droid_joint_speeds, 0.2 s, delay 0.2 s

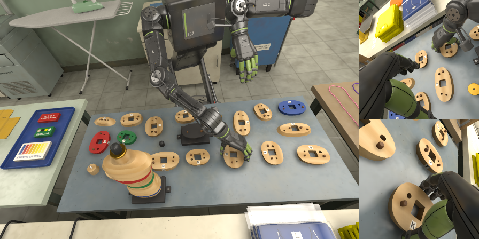R joints 64 10 -59 44 71 -53 -53, 666 -53 17, 22 -10 -97, 36 93 -2, 79, tips 16 -2 124, 21 92 125, 4 93 125, -13 90 122, -28 95 107. L joints 99 28 -81 119 66 -97 86, 440 43 257, 0 0 -100, -100 2 0, 96, tips 15 10 124, 21 -102 126, 4 -104 125, -13 -105 122, -28 -103 103. Torso joints 365. Base. Camera 971 -295 738, -62 8 -78, 27 96 -11

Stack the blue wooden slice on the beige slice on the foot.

[0.04, 0.01, -0.17, -0.05, 0.15, 0.09, -0.02, 0.35, 0.003, 0.028, -0.006, -0.004, -0.029, -0.005, 0.000, -0.026, -0.002, -0.001, -0.019, 0.000, 0.002, -0.007, 0.003, -0.35, 0.76, -0.14, 0.05, -0.27, 0.70, -0.67, 0.00, 0.000, 0.000, 0.000, 0.000, 0.000, 0.000, 0.000, 0.000, 0.000, 0.000, 0.000, 0.000, 0.000, 0.000, 0.000, 0.017, 0.000, 0.000, 0.00]
